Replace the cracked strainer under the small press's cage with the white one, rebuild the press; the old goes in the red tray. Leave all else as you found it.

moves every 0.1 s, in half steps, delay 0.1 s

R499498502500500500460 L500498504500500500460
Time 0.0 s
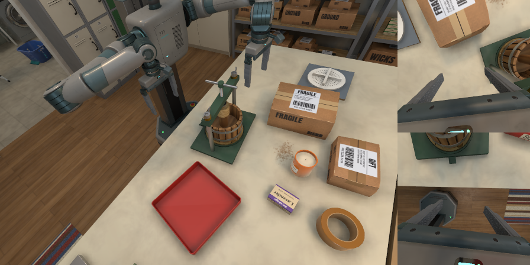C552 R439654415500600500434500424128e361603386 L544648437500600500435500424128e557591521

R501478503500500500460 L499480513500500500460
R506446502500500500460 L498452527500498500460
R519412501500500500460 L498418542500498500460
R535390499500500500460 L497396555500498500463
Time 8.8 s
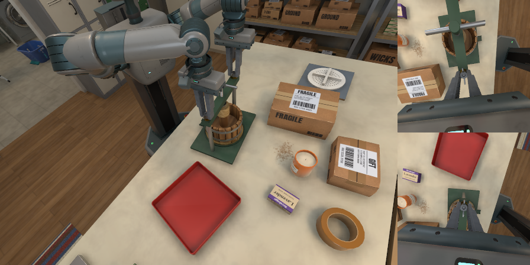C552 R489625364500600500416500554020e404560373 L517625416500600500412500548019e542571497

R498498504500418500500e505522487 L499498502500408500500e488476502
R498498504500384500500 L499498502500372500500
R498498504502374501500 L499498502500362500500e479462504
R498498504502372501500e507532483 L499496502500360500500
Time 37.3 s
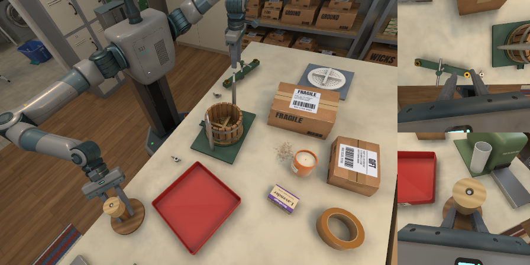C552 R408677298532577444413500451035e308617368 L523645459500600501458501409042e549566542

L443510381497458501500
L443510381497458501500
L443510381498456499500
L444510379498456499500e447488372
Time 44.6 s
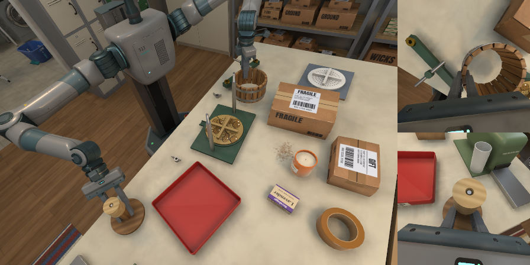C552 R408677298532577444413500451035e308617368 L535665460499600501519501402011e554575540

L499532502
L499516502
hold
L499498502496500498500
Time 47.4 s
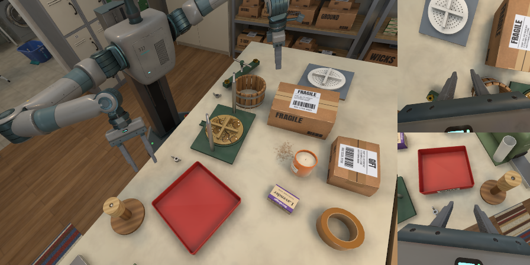C552 R429658340521588458410501457064e331605357 L578654461516598493482496402041e555580551

R599504595520506508500e643464472 L637516504496528483500
R600504593521506507500e646470482 L635514504496530483500
R601504591523506507500e646474491 L635514504496530483500
R604506588525508508500 L635514504496528483500
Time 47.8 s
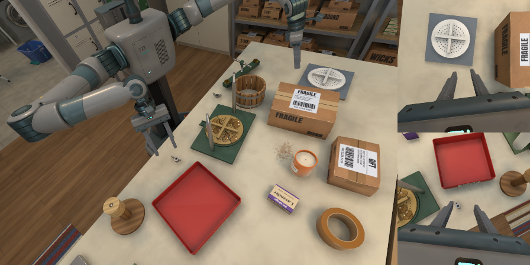C552 R447659356515594468408501461064e356599351 L601657462523597488465496406041e557585551

R608504585526508511500 L633514503496528483500
R609506582524508510500 L618512501496524483500e512530466
R611506576519506506500 L598510499497520486500e507524466
R614506571516504504500 L561504499497514490500
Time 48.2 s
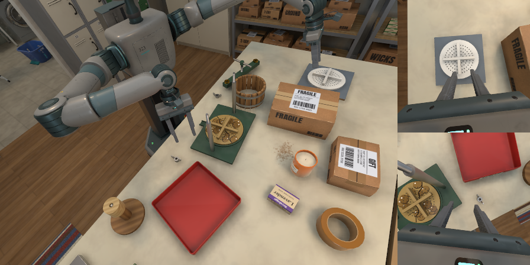C552 R465661371507598482406500466064e381596352 L624660463528594482450498414041e559591548

R615504567516504504500
R618506561516504504500
R617506557516506504500 L498496499
R608506549516506504500e613512546
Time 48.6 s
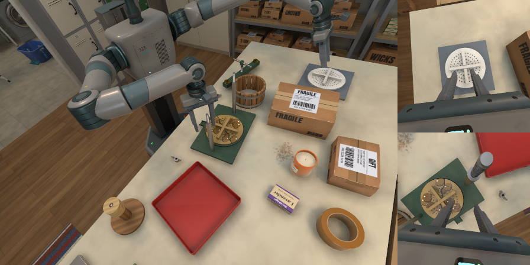C552 R486662383503600491405500468064e405596357 L632661463530593479444499417041e559593545

R590504539514504503500
R555502523508502501500
R524500510
R504498502
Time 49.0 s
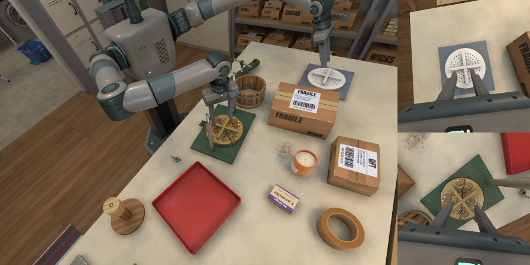C552 R502663391499600500404499471064e421598365 L632661463530593479444499417041e559593545

hold
hold
hold
hold
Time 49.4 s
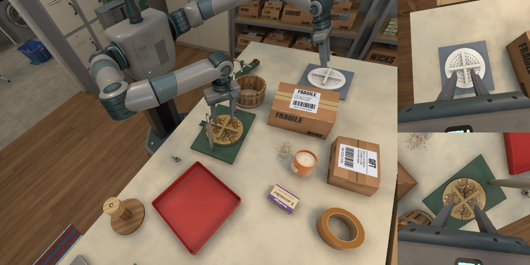C552 R503663391500600500404500471064e422598365 L632661463530593479444499417041e559593545

R496498498 L494496498
R495498496
hold
L496496498
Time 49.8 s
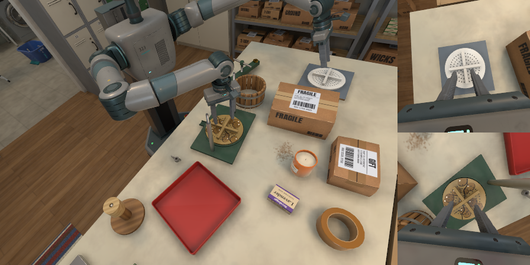C552 R503663390500600500404500471064e422598365 L632661463530593479444499417041e559593545

hold
hold
hold
R496524500 L494526498501498498500
R496550500500502500500 L493554497
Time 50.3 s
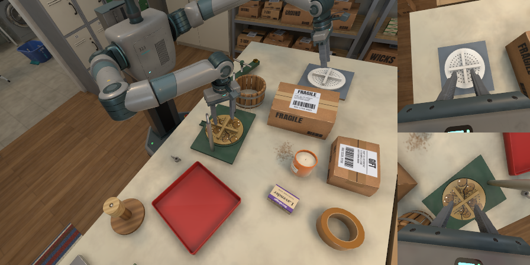C552 R503663390500600500404500471064e422598365 L632661463530593479444499417041e559593545

R496566500 L493574497
R498560499 L494572498
R496546500 L496556500
R496532500 L495538502e505518489
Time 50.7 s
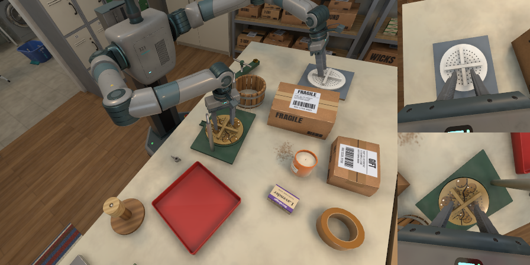C552 R503673390500600500404499472064e422603364 L631673462531593480445500416041e560597545

R496518500 L497518501e500504489
Le500502489
hold
R498498499500500500460 L496496498500500500460
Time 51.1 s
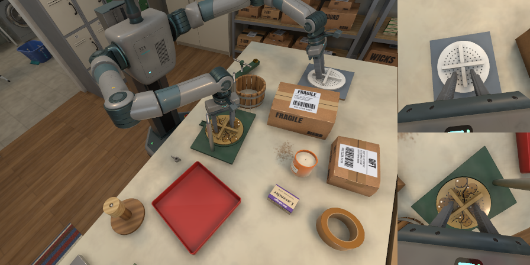C552 R503677390500600500404500472064e422606364 L631677462531593479445500416041e561599545

R498496499500500500460 L497496501500500500460
R497496501500500500460 L496496500500500500476
hold
R497498501
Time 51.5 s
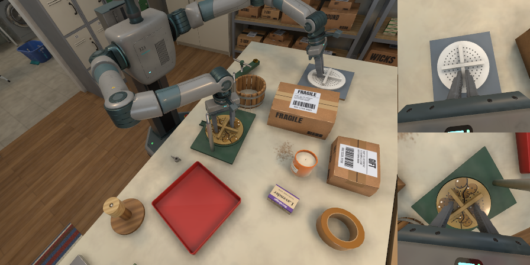C552 R503677390500600500404500472064e422606364 L631677462531593479445500417011e561599544

hold
R497498501501500498460
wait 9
R496480498 L497474501
R496456498 L497450501
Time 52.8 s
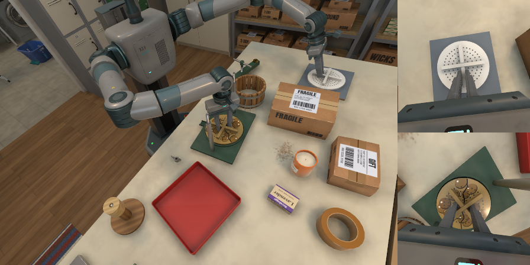C552 R503677390500600500404500472041e422606364 L631677462531593479445500416011e561599545

R496420498500500500500 L496412498
R496392500 L496384500
R497374503 L496366500499498497500e489450489
R497366503 L497360501e486446486
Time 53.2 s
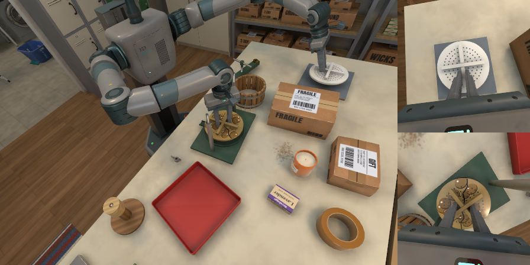C552 R503666390500600500404500472041e421600364 L631666462531593480445500416011e560595545

R497364501 L496360500e485442479
R498364499 L492360499e485446474
R497364501 L480360496e482444475
R495364502e505424535 L466364493e481444477
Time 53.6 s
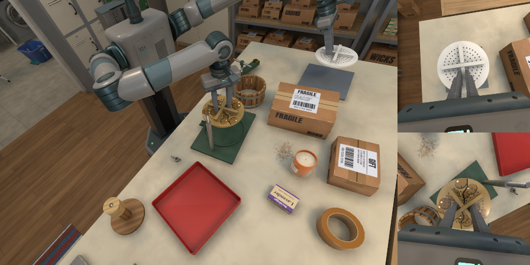C552 R503644390500600500404500472041e421588367 L631642462531593480446500416011e557585544

R487366501e495408539 L443374485e478442485
R475368498e483406536 L420390480500498500500e477444493
R448386496e456410523 L397412473e478450502
R419410493e430432502 L383434469500498500500e480458507
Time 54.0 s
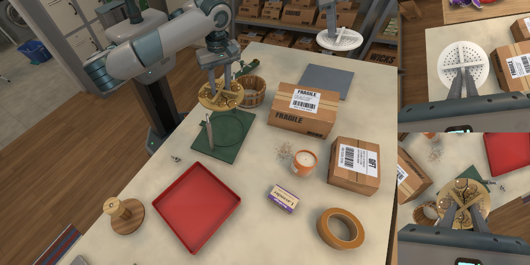C552 R502621390500600500404500472041e420573373 L624621460532593480446500416011e553575542

R392458488e407464475 L372458465e481466509
R381500485e397496456 L366474462500498500500e482472506
R377536484e395522446 L364484462e485472500
R381556484e397534447 L366488462e485472494
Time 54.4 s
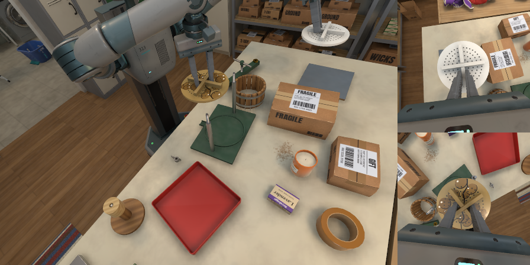C552 R486611388500600500404500472041e405564370 L603612454532593480447500415011e550567545

R388568478e400544448 L366490464e483470489
R396576468e402552453 L366490464e480468481
R409578452e412558457 L364490463e478464474
R423580434e420562463 L364490463500498500500e477462467
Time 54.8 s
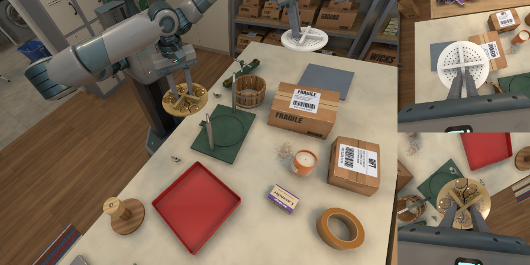C552 R467622384500600500404500472040e386571361 L580611448532593481448501415011e547562544

R445578417e438562468 L364488463e473460461
R464574403e454560475 L366490464e471460456
R488566393e478554480 L366490464e468460452
R503560387e498548484 L367488465e464458446
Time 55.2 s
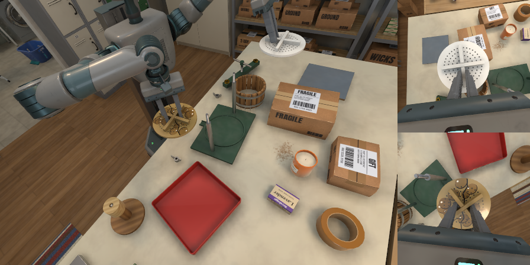C552 R457636371500600501404500472040e374581356 L557609441533593481449501414011e542555539

R519554385e516542487 L366488464499500502500e459456442
R526552383e528538490 L367488465e456456439
R529550382e538536492 L367488465497498501500e451456435
R531548383e545534495 L367490467e446458432
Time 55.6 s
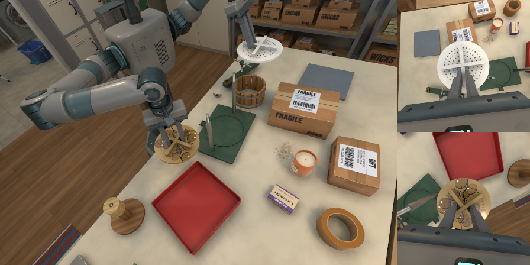C552 R459647351499600501404500472040e374589353 L535608434533593481449501414011e535547529

R531546383e554534496 L367490465e441460428
R532546386e561534499 L369488461500500500500e436462424
R533548384e570534503 L379482446e432468414
R532546386 L396476427e427476403
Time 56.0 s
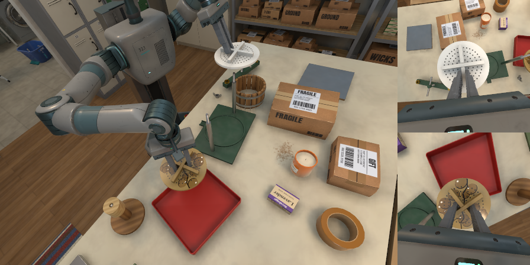C552 R464656330499600501404500472040e382595352 L512607427533593481450500414011e525539518

R529542397 L424470406500498500500e432490396
R524534415 L453468388e438504392
R517518449 L479484379e448520390
L493506380e459532394
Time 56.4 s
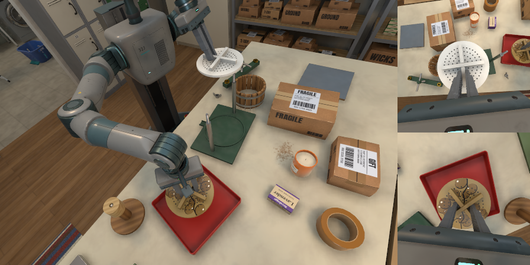C552 R468664312500600501404500472040e394600353 L497602412533593483450501413011e512536501

R505494498 L501550409496498498500e480542412
L502588442e501546435
L504618476e516546455
L505630493e524546462
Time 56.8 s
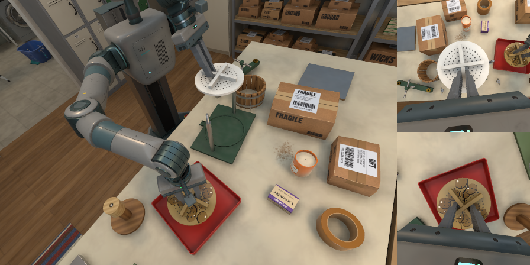C552 R469666308500600500404500472040e397601354 L496609394533593482451501413011e507541485

L501634503e525546465
L500634504e522550462
L498634506500498500500e519552458
L500634504e516556457
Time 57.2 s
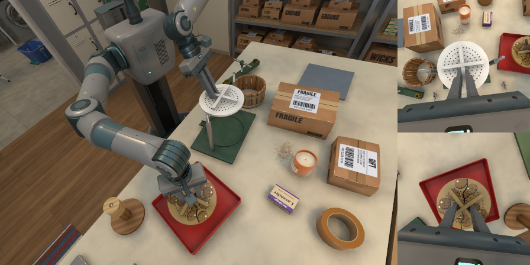C552 R470665308500600500404500472040e397601354 L496632393533593482451500413011e511549479

L500634504e513560453
L500630504e511562453
L498616506e507558456
L498596506e506552464
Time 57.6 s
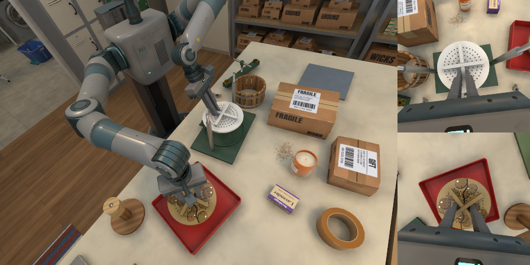C552 R470665308500600500404500472040e397601354 L496656393533593482452501412011e513558472

L498560504e504536476
L498528504e502520486
L500504504
hold
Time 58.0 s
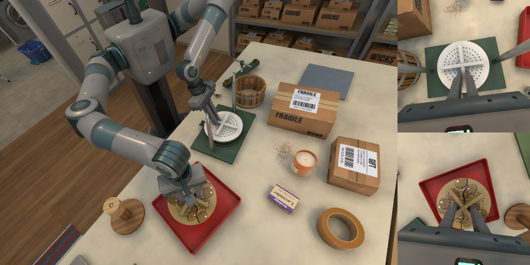C552 R470665308500600500404500472040e397601354 L496670393533593482452500412011e514564467

hold
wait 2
R500496504 L501496503
R501494507 L502496505
hold
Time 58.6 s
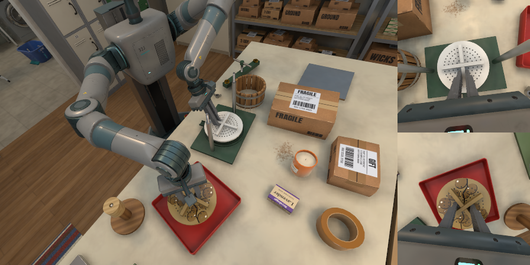C552 R470665308500600500404500472040e397601354 L496670393533593482452500412011e514564467

L502498505
hold
hold
hold
R500522504 L501510503
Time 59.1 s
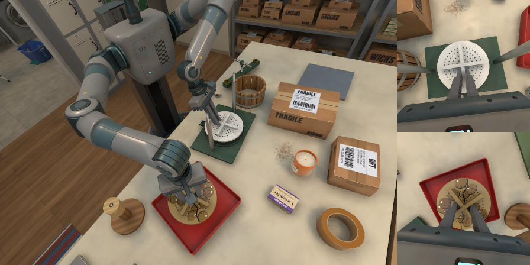C552 R470665309500600500404500472040e397601354 L497670393533593482452500412011e514564468

R500550504 L501524503498500499500
R498568504 L501532503
R499562502 L501530503
R498546504
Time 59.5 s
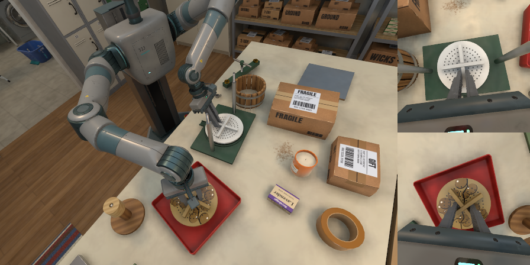C552 R470674309500600500404500472040e397605353 L497674393533593482452500412011e515566466

R498530506 L500506504
R498514506
R498504504
hold
